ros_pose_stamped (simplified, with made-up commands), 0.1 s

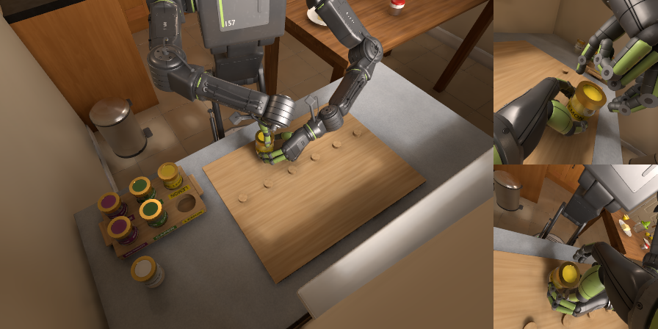R 432 -16 972, 0 0 -100, -99 11 0, 69, tips 15 5 124, 24 89 125, 6 89 126, -10 40 66, -21 39 60. L 434 -11 894, -43 -76 -49, -86 50 -1, 52, tips 16 -13 124, 24 -80 125, 7 -80 125, -10 -43 56, -22 -42 51. Base. Camera 979 -170 1650, -55 9 -83, 22 97 -4
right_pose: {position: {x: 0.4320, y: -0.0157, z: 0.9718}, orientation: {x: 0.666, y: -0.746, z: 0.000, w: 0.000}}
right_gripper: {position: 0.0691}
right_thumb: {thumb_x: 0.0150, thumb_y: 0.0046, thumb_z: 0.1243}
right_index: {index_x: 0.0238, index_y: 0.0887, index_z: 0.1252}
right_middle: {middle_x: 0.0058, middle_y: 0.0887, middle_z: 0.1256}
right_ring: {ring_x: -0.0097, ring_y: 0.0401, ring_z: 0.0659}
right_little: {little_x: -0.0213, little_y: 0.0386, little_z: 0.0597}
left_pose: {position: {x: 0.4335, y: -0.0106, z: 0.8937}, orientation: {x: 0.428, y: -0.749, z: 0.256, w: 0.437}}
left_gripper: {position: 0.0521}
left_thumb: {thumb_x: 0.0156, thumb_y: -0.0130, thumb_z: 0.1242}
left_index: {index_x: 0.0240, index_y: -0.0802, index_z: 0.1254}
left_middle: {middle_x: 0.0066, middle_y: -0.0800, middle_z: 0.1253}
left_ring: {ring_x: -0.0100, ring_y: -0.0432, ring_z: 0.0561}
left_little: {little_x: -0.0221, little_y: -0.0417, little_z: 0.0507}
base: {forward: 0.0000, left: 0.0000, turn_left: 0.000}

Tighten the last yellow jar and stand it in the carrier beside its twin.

right_pose: {position: {x: 0.4316, y: -0.0157, z: 0.9568}, orientation: {x: 0.666, y: -0.746, z: 0.000, w: -0.001}}
right_gripper: {position: 0.0607}
right_thumb: {thumb_x: 0.0150, thumb_y: 0.0106, thumb_z: 0.1243}
right_index: {index_x: 0.0238, index_y: 0.0827, index_z: 0.1252}
right_middle: {middle_x: 0.0058, middle_y: 0.0827, middle_z: 0.1256}
right_ring: {ring_x: -0.0098, ring_y: 0.0406, ring_z: 0.0657}
right_little: {little_x: -0.0211, little_y: 0.0386, little_z: 0.0598}
left_pose: {position: {x: 0.4317, y: -0.0112, z: 0.8891}, orientation: {x: 0.428, y: -0.750, z: 0.252, w: 0.437}}
left_gripper: {position: 0.0374}
left_thumb: {thumb_x: 0.0130, thumb_y: -0.0300, thumb_z: 0.1221}
left_index: {index_x: 0.0231, index_y: -0.0730, index_z: 0.1250}
left_middle: {middle_x: 0.0062, middle_y: -0.0737, middle_z: 0.1246}
left_ring: {ring_x: -0.0102, ring_y: -0.0430, ring_z: 0.0560}
left_little: {little_x: -0.0216, little_y: -0.0418, little_z: 0.0509}
